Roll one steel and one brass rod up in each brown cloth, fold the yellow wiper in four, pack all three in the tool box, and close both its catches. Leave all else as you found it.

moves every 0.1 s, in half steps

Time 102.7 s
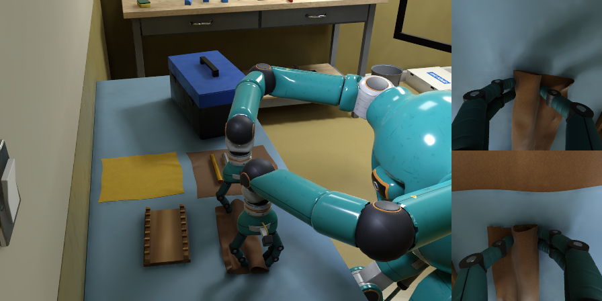C531 R509693503501600500598499519038t500470646i512525647m488525647e526631575 L517694453501600500402501481038t500529646i512474647m488474647e562623394

Rt500505500i500494500m500495500 Lt500495500i500505500m500505500
Rt500505500i500494500m500495500 Lt500495500i500505500m500505500
Rt500505500i500494500m500495500 Lt500495500i500505500m500505500
Rt500505500i500494500m500495500 Lt500495500i500505500m500505500
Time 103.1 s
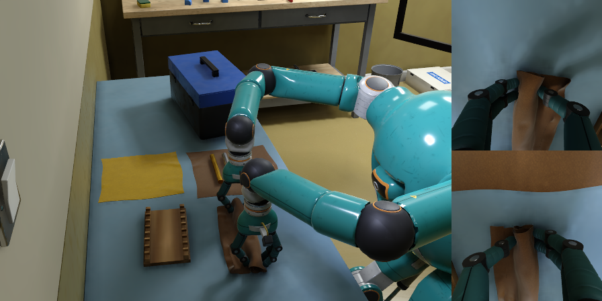C531 R509693503501600500598499519027t500474646i512518647m488520647e526631575 L517694453501600500402501481027t500524646i512480647m488480647e562623394

Rt500505500i500494500m500495500 Lt500495500i500505500m500505500
Rt500505500i500494500m500495500 Lt500495500i500505500m500505500
Rt500505500i500494500m500495500 Lt500495500i500505500m500505500
Rt500505500i500494500m500495500 Lt500495500i500505500m500505500
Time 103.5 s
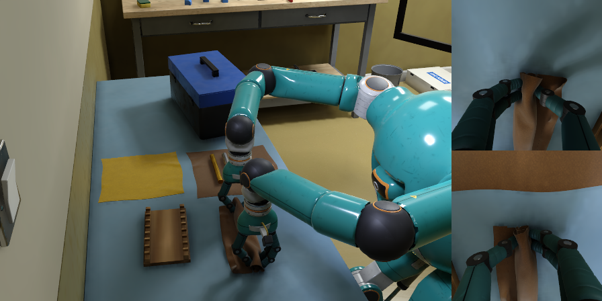C531 R509693503501600500598499519015t500480646i512511647m488514647e526631575 L517694453501600500402501481015t500518646i512486647m488486647e562623394

Rt500505500i500494500m500495500 Lt500495500i500505500m500506500
Rt500505500i500494500m500495500 Lt500495500i500506500m500506500
Rt500505500i500494499m500495500 Lt500495500i500506500m500506500
Rt500505500i500493499m500494500 Lt500494500i500506500m500507500
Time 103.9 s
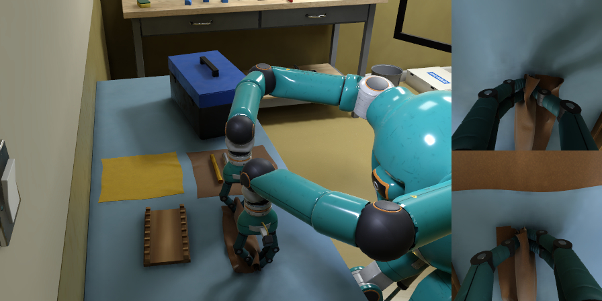C531 R510693503502600500598498519005t500485646i512505647m488509647e526631575 L517694453501600500402501481005t500514646i512492647m488491648e562623394

Rt500505500m500494500 Lt500494499i500506499m500507499
Rt500506500m500494500 Lt500494500i500506500m500508499
Rt500501499m500493499 Li500506499m500508498
Rt500514494i500489495m500489495 Lt500486494i500511495m500512494
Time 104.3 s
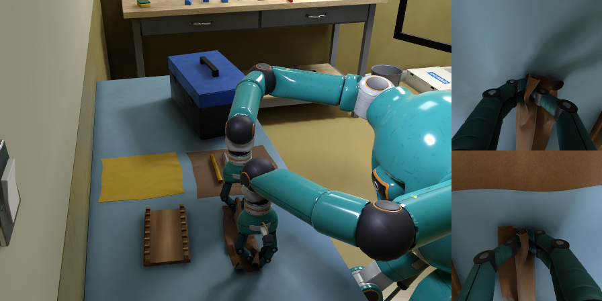C531 R510692502502600500598499519000t500486646i512502647m488504648e526631575 L517693453501600500402501481000t500512647i512495648m488494648e562623394

Rt500526486i500480489m500480489 Lt500473485i500521488m500523488
Rt500534479i500473484m500475484 Lt500465477i500528483m500529483
hold
hold
Ri500474484
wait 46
R497502504
R497500504 L500502498
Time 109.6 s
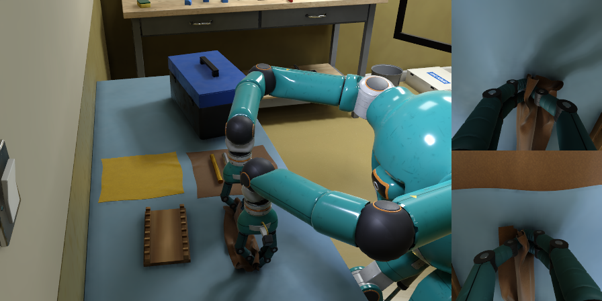C531 R510693502502600500598498520000t500489645i512501647m488502646e526631575 L517694453501600501402502481000t500510646i512496647m488495647e562623394

R498498502 L500498498
R498494502 L500496500
R498490502 L502492502
R498488502 L502488502
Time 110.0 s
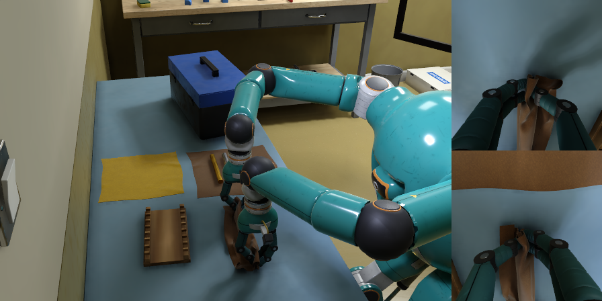C531 R510692502502600500598498520000t500489645i512501647m488502646e526631574 L517693453502600500402502481000t500510646i512495647m488496647e562622395

R500488502 L504488503
R502488500 L504488503
R502486500 L504488503
R502486498 L504486503
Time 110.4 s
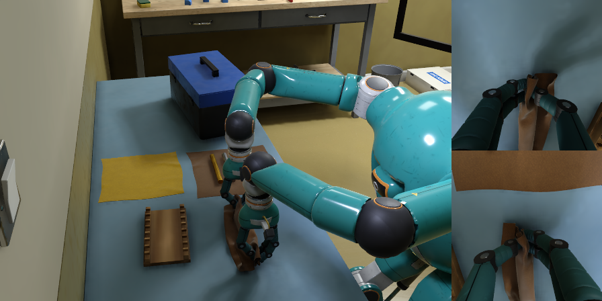C531 R510689502502600500598498519000t500489645i512501647m488502646e526630574 L518690454502600500402502481000t500510646i512496647m488496647e562621395

R504486499 L504486501
R504486499 L504486501
R504486501 L504486503
R504488501 L502488502
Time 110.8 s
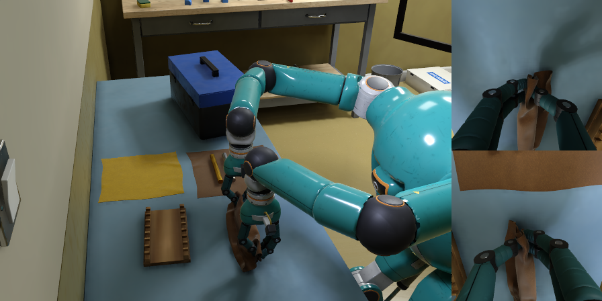C531 R510687502502600500598498519000t500489645i512501647m488502646e526628574 L519688455502600500402502481000t500510646i512496647m488496647e563620395

R504490501 L502490500
R502492498 L502492500
L502494500
R500496500 L502496500
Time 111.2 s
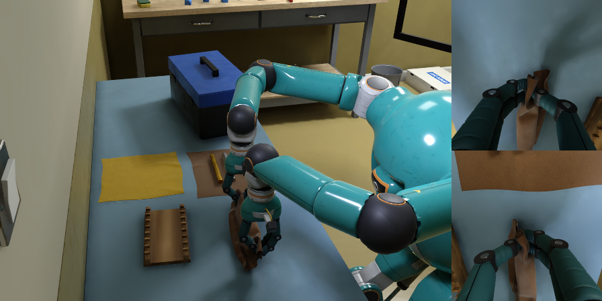C531 R511685502502600500598498519000t500489645i512501647m488502646e526628574 L519686455502600500402502481000t500510646i512496647m488496647e563619395

hold
hold
hold
hold
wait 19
